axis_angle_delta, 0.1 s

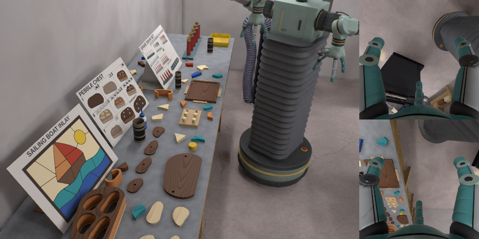R 373 -88 295, 0 0 -100, 0 100 0, 142, tips 0 -82 147, 71 41 147, -71 41 147. L 356 364 224, 0 0 -100, 0 -100 0, 142, tips 0 82 147, 71 -41 147, -71 -41 147. Base. Camera 2033 862 981, -61 -56 -55, -68 74 0

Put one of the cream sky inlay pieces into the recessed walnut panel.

right position: 0.0 0.1 0.0; rotation: -0.52 -0.85 0.09 0.1
left position: 0.0 0.0 0.0; rotation: -0.99 -0.02 -0.13 0.1
base: 4.6 -4.0 7.0
